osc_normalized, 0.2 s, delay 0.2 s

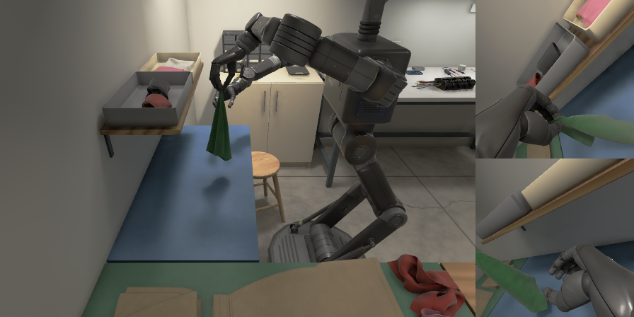R 477 -138 1041, -4 93 -37, 100 5 0, 22, tips 15 28 124, 21 65 125, 4 66 125, -13 66 122, -28 68 109. L 476 64 1191, 9 27 -96, -99 -4 -10, 0, tips 15 -43 123, 20 -57 125, 4 -54 125, -13 -52 121, -28 -54 109. Base. Camera 430 1033 1538, -1 -84 -55, -100 1 0

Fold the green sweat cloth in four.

[0.000, 0.005, 0.001, 0.000, 0.000, 0.000, 0.53, 0.000, 0.000, 0.000, 0.000, 0.000, 0.000, 0.000, 0.000, 0.000, 0.000, 0.000, 0.000, 0.000, 0.000, 0.000, 0.000, 0.005, 0.000, 0.007, 0.003, 0.001, 1.00, 0.000, 0.000, 0.000, 0.000, 0.000, 0.000, 0.000, 0.000, 0.000, 0.000, 0.000, 0.000, -0.001, 0.007, 0.000, 0.000, 0.000, 0.000]
